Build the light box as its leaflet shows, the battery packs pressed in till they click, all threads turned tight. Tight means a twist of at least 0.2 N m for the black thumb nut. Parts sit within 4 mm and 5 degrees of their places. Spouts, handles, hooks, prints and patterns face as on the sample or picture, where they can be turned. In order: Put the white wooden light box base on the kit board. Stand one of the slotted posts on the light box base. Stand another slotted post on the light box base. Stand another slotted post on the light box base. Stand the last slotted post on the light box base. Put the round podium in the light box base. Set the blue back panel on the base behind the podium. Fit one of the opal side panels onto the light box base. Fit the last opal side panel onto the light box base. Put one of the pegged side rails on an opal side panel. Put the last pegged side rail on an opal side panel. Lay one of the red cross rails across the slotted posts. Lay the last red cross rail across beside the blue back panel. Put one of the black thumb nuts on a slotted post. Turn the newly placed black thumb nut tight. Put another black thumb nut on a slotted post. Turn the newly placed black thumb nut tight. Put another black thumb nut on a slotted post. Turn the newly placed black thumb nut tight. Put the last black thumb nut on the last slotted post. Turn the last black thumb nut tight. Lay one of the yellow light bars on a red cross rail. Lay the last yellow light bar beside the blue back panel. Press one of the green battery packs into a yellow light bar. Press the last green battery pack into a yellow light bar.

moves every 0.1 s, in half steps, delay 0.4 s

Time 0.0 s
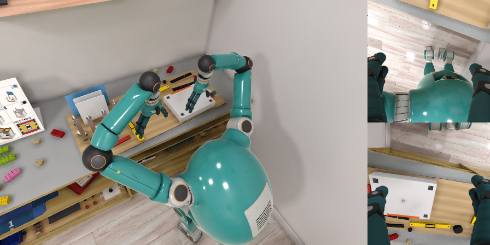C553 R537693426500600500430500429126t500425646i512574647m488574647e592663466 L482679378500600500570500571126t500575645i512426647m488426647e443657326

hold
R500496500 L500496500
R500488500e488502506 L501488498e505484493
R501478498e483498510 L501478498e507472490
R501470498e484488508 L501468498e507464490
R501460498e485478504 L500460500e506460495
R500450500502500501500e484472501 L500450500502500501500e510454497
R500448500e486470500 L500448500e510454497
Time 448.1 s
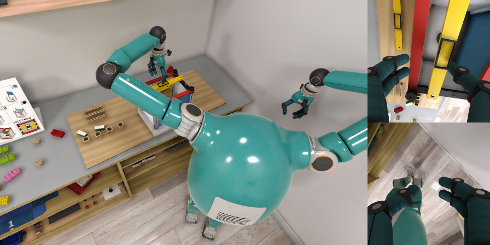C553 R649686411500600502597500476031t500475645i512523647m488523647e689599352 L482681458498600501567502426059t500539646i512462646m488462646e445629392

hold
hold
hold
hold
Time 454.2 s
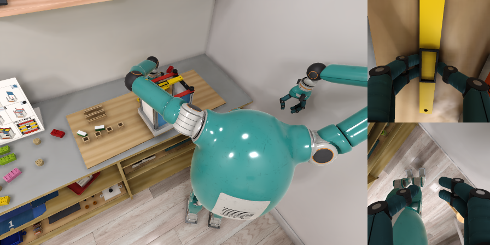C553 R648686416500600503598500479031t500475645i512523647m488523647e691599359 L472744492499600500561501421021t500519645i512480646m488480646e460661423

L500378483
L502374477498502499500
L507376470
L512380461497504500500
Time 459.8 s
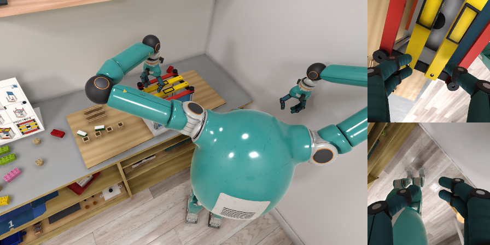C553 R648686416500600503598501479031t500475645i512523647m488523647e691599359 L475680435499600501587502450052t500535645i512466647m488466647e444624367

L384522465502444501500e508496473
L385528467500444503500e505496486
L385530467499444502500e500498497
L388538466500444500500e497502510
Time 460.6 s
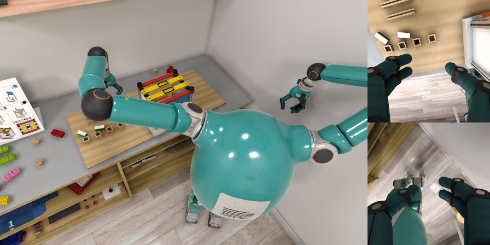C553 R648686416500600502598501479031t500475645i512523647m488523647e691599359 L425688420500600500594500534052t500535645i512466647m488466647e447620349

L409578472500450500500
L421586476502454501500
L436592482500460503500
L452590487499468502500
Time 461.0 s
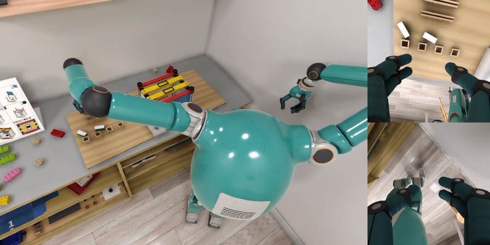C553 R648686416500600503598501479031t500475645i512523647m488523647e691599359 L401698413500600500573499568052t500535645i512466647m488466647e445623355

L470580490499478502500
L483564492500488503500
L492546494
L497530498
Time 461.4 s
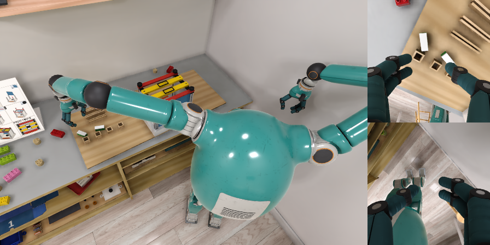C553 R648686416500600503598501479031t500475645i512523647m488523647e691599359 L384716408501600501546499589052t500535645i512466647m488466647e442630370

hold
hold
hold
R500498500 L506516505t500498500i500503500m500502500
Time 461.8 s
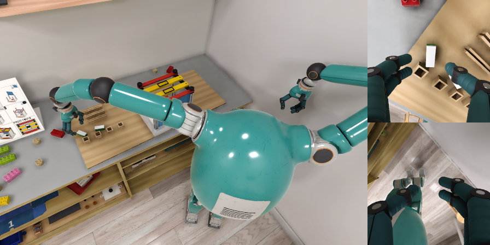C553 R648686416500600503598501479031t500475645i512523647m488523647e691599359 L380731407500600501536499593052t500535645i512466647m488466647e441637382

L510534507499500502500t500490500i500510500m500510500
L508542506t500490499i500508499m500508499
L505538504t500498500i500502500m500502500e498522509
L502532501t500498500i500503500m500502500
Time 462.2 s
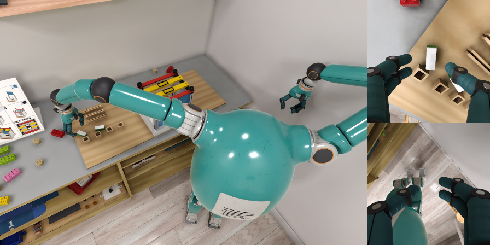C553 R648686416500600503598500479031t500475645i512523647m488523647e691599359 L380732407500600501536499593052t500535645i512466647m488466647e441638383

L500526497t500482494i500514496m500514496
L500516500t500498500i500503500m500503500
Lt500491498i500508499m500508499
Lt500508503i500495502m500496502
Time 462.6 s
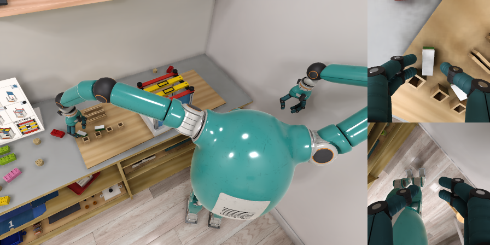C553 R648686416500600502598500479031t500475645i512523647m488523647e691599359 L381740408499600500536500593036t500527645i512473646m488473646e441641386

Lt500505502
Lt500500502i500502501m500501501
Lt500491501i500510501m500510501
Lt500493498i500506499m500505499
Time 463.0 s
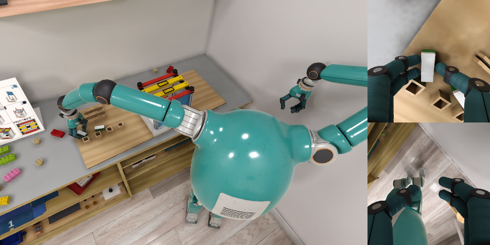C553 R648686416500600503598500479031t500475645i512523647m488523647e691599359 L381744408499600500536500593024t500520643i512479645m488479645e441644387

Lt500498500i500502500m500502500
Lt500494498i500506498m500505498
Lt500482493i500515495m500515495
Lt500472485i500523490m500523490
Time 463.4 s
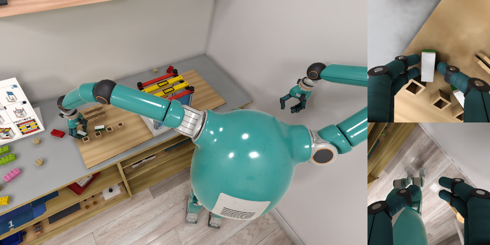C553 R648686416500600503598500479031t500475645i512523647m488523647e691599359 L381744408499600500536500593023t500520646i512481647m488480647e441644387

Lt500470483i500524489m500524489
Lt500471484
hold
hold
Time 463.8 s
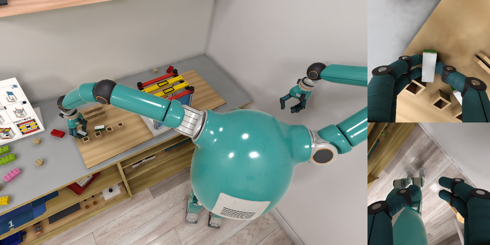C553 R648686416500600503598500479031t500475645i512523647m488523647e691599359 L381744408499600500536500593015t500517645i512484646m488484646e441644387

L500478500
L502452501
L503424502
L508408506
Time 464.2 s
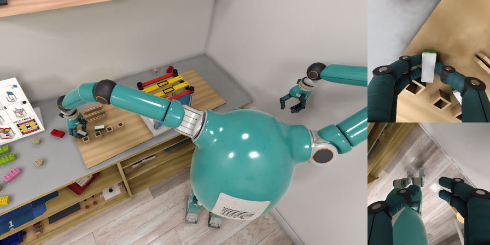C553 R648686416500600503598500479031t500475645i512523647m488523647e691599359 L381744408499600500536500593013t500515644i512485646m488484646e441644387

L517392508500494500500
L529382512501490498500e511440431
L541382518501486498500
L555388523500484500500
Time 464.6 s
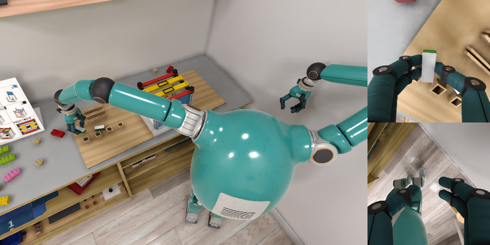C553 R648686416500600503598500479031t500475645i512523647m488523647e691599359 L382732408499600500536500593013t500515644i512485646m488484646e441637382

L569396531500482500500
L576404535501480498500
L587416540501478498500
L596426542500478497500e515478474
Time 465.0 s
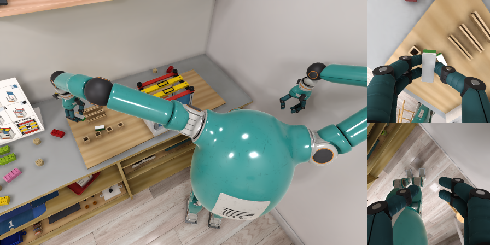C553 R648686416500600502598500479031t500475645i512523647m488523647e691599360 L387710410499600501530500596013t500515644i512485646m488484646e443625368

L602436544500476497500e510486480
L604444545502474497500
L608454546500474497500
L611460548500474497500
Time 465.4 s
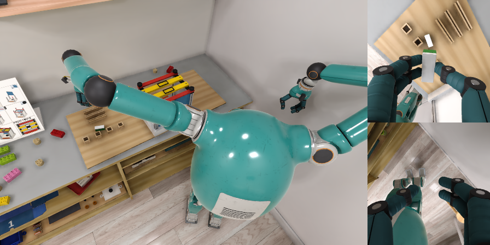C553 R648686416500600502598500479031t500475645i512523647m488523647e691599359 L406687418498600500514500599013t500515644i512485646m488484646e448615359

L615468551500474497500
L617474550501472498500
L617480550501472498500
L617486550500472497500
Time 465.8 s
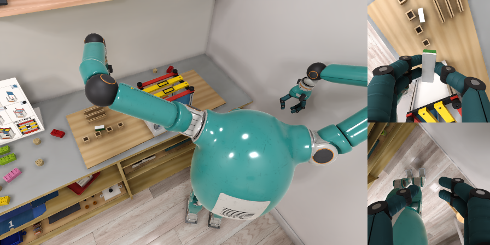C553 R648686416500600503598500479031t500475645i512523647m488523647e690599359 L429676428499600500495500600013t500515644i512485646m488484646e451611356

L617496550500472497500e477538568
R500500500 L616502549501472498500e473558582
L611510548501472498500
L607520545500472497500
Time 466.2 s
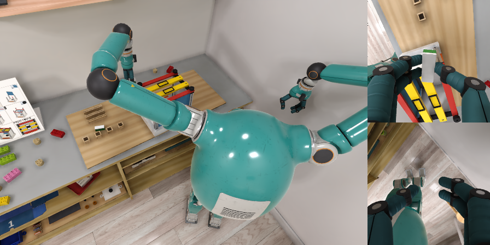C553 R648686416500600503598500479031t500475645i512523647m488523647e690599359 L454670438499600500476499597013t500515644i512485646m488484646e451611362

L587526537501474498500
L566532529501478498500
L540532517501486498500
L521528506
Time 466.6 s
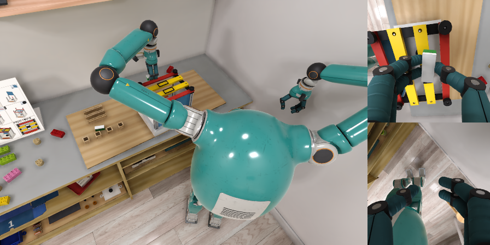C553 R648686416500600502598500479031t500475645i512523647m488523647e691599359 L478672449499600500457499590013t500515644i512485646m488484646e445623380

L507516500500498500500
L502506501
hold
hold
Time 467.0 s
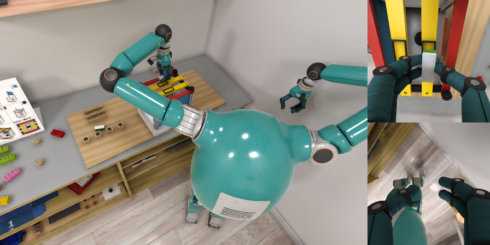C553 R648686416500600503598500479031t500475645i512523647m488523647e691599359 L490678454500600501445499584013t500515644i512485646m488484646e445638396

hold
hold
hold
L500502500
hold
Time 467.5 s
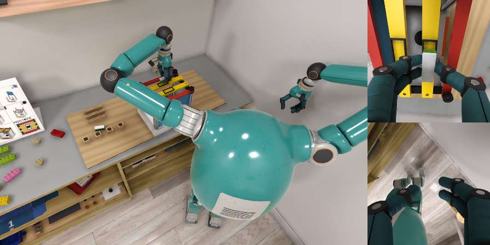C553 R648686416500600503598500479031t500475645i512523647m488523647e691599359 L491679454500600501445499583013t500515644i512485646m488484646e445639397

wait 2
L498502499498500499500
L494506498497498500500
L492508497496498499500
L492508497496498499500
L494508498496498499500
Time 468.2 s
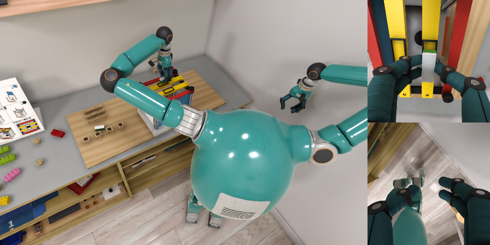C553 R648686416500600503598500479031t500475645i512523647m488523647e691599359 L491680454500600501445499583013t500515644i512485646m488484646e445639397

L494508498497498500500
L497510498
L498512499
L500512500t500473485i500524488
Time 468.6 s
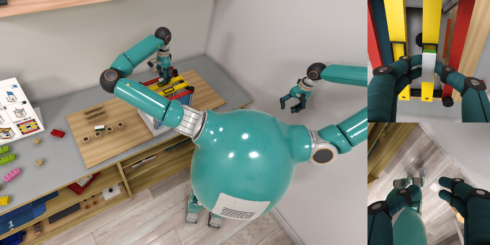C553 R648686416500600503598500479031t500475645i512523647m488523647e691599359 L489681454500600498444502583013t500515644i512485646m488484646e445639397

L502508501
L500508500
hold
L500500500
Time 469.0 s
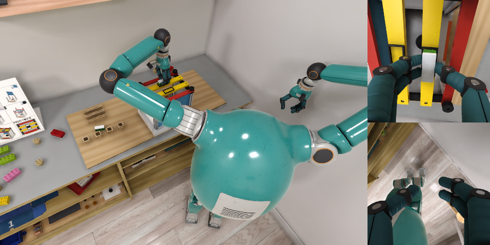C553 R648686416500600503598500479031t500475645i512523647m488523647e691599359 L489683453500600497443503582013t500515644i512485646m488484646e445639396

L500498500
hold
hold
hold
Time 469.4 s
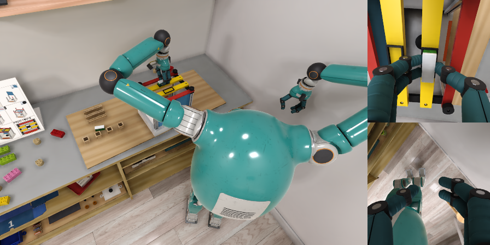C553 R648686416500600503598501479031t500475645i512523647m488523647e691599359 L489684453500600497443502582013t500515644i512485646m488485646e445639396

hold
L500506500
L500512500
L500518500
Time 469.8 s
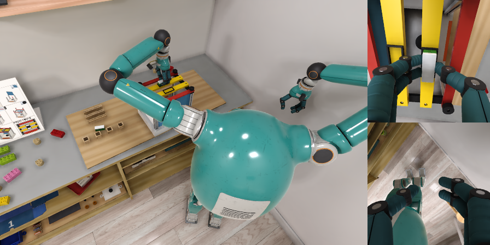C553 R648686416500600502598500479031t500475645i512523647m488523647e691599359 L489684453500600497443503582013t500515644i512485646m488485646e445639396

L500522500
L500526500
L500530500
L498530499t500472485i500523490
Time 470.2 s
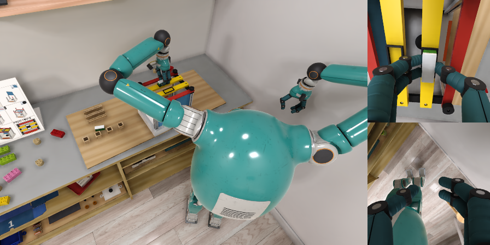C553 R648686416500600503598501479031t500475645i512523647m488523647e691599359 L489684453500600497443502582013t500515644i512485646m488485646e445639396

L498532499
hold
hold
L499524502
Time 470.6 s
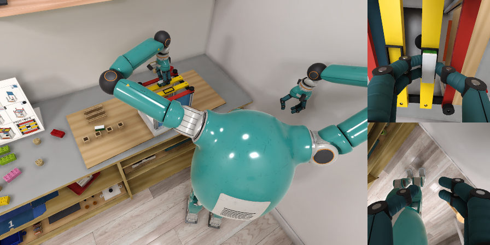C553 R648686416500600503598501479031t500475645i512523647m488523647e690599359 L489685453500600498443502582013t500515644i512486645m488485645e445639396

L499514502
L500506500
L500502500
L500500500
hold
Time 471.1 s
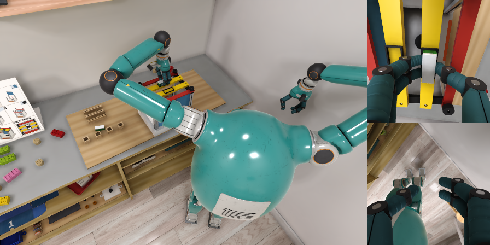C553 R648686416500600502598501479031t500475645i512523647m488523647e691599360 L489685453500600497443502582013t500515644i512485645m488485645e445639396

hold
hold
hold
hold
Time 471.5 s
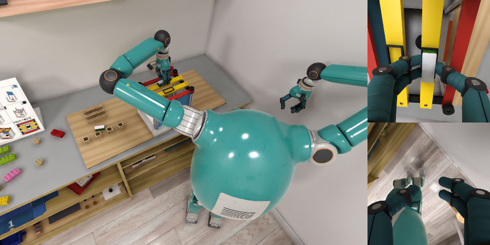C553 R648686416500600503598500479031t500475645i512523647m488523647e691599359 L489684453500600497443503582013t500515644i512485646m488485645e445639396

L500502500
L500504500
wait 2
Lt500485494i500512496m500512496
L500502500t500499500i500501500m500501500
Lt500501500i500499500m500499500
Lt500502500i500497500m500497500
Lt500503500i500497500m500497500
Lt500505500i500494500m500495500
Lt500506500
Lm500496500
L500492500t500501501m500499501
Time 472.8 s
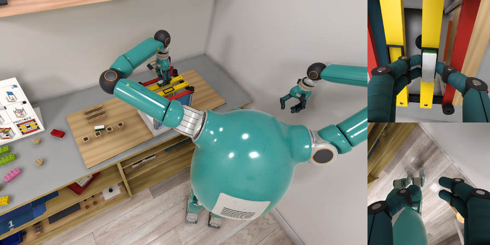C553 R648686416500600503598500479031t500475645i512523647m488523647e691599359 L489684453500600497443503582018t500518644i512483646m488483646e445639396

L499474502t500500501
L490460497
L467458488497504500500
L436468475497508500500
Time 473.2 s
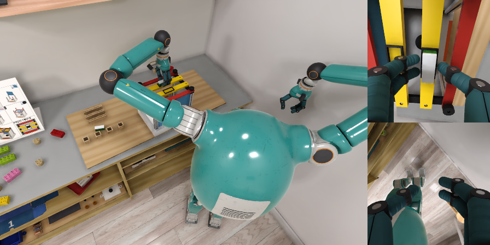C553 R648686416500600503598500479031t500475645i512523647m488523647e691599359 L489685453500600497443503582029t500524645i512478646m488478646e445639396

L406486462498512499500
L389500455498512499500e520388390
L386508452498512499500e529408407
L386516452498512499500e525440429
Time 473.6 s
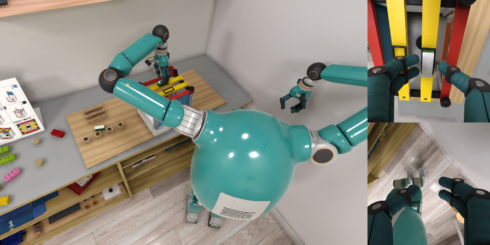C553 R648686416500600503598500479031t500475645i512523647m488523647e691599359 L486678452500600496444503583029t500524645i512477646m488478647e445636394

L386522455498514499500
L386526455500514500500
L390536453499512502500
L395544454497512500500
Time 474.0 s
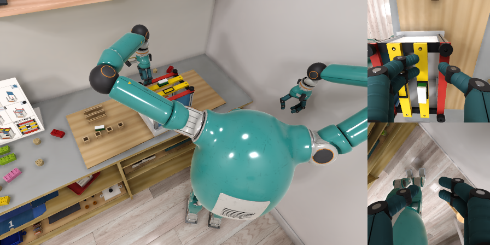C553 R648685416500600503598501479031t500475645i512523647m488523647e691599359 L464676443501600495451505587029t500524645i512477646m488478647e448616373

L398550456497512500500
L398560459498512499500
L404570461500510500500
L415580464499510502500
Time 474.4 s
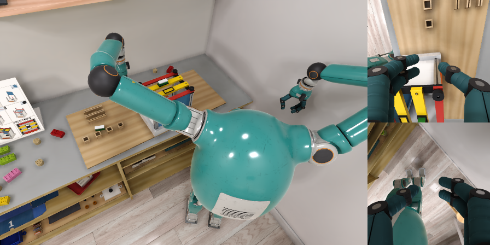C553 R648686416500600503598501479031t500475645i512523647m488523647e691599359 L443681435501600494459506591029t500524645i512477646m488478647e451610364

L425590467499510502500
L438598473497508500500
L453602480499506502500
L468596486500506500500
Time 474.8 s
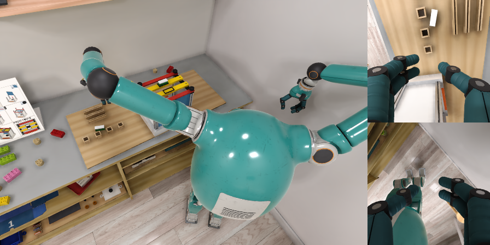C553 R648686416500600503598501479031t500475645i512523647m488523647e691599359 L418695424502600493467508594029t500524645i512477646m488478647e449613365

L482582491
L491564496
L497544498
L500526500
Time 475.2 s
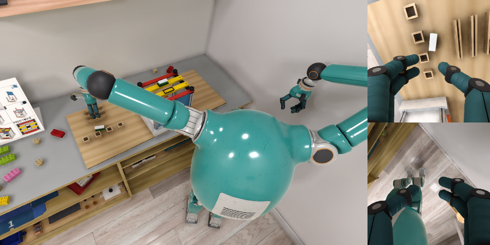C553 R648686416500600503598501479031t500475645i512523647m488523647e691599359 L406713419502600491472509596029t500524645i512477646m488478647e445622372

L500512500
hold
hold
hold
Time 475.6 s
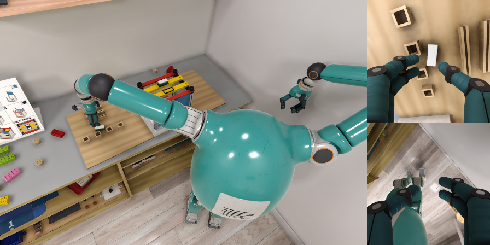C553 R648686416500600503598501479031t500475645i512523647m488523647e691599359 L402730417502600492474509596029t500524645i512477646m488478647e442629377

hold
hold
L500498500
L500496500
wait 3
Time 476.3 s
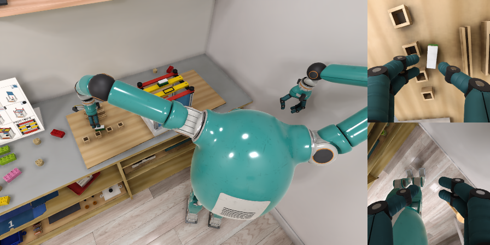C553 R648686416500600503598500479031t500475645i512523647m488523647e691599359 L402731417502600492474509596029t500524645i512477646m488478647e442630378

L503518502499500502500
L505536504
L505542504
L502536501
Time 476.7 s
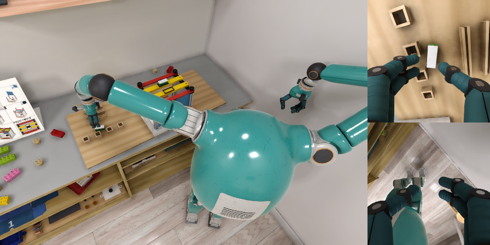C553 R648686416500600503598500479031t500475645i512523647m488523647e691599359 L402731417502600492474509596029t500524645i512477646m488478647e442629378

L500532500
L500526500
L500514500
L501506498
